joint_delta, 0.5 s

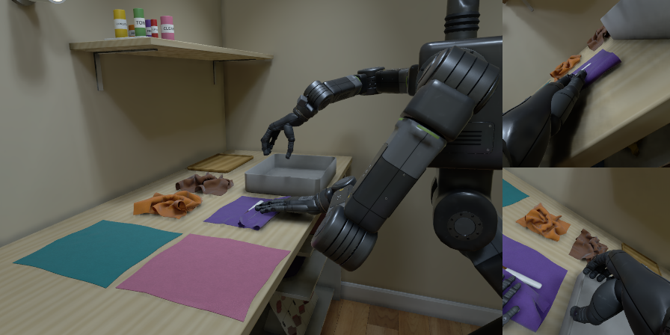R joints 92 53 -98 122 45 -65 84, 481 -159 952, 9 14 -99, 100 -2 9, 60, tips 15 9 125, 21 84 126, 4 84 125, -12 85 121, -28 87 110. L joints 32 15 -84 104 -30 -85 85, 403 -26 757, 42 0 -91, -91 0 -42, 28, tips 55 -104 74, 27 -142 98, 4 -151 104, -18 -145 98, -40 -123 85. Torso joints 295. Base. Camera 78 939 1191, 40 -89 -24, -91 -41 -2

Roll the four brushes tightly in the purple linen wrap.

R500500500500501500500499t500500500i500500500m500499500r500500500l500500500 L521497508474529521501501t500500500i500500499m501498498r500500498l500499499 B500500500
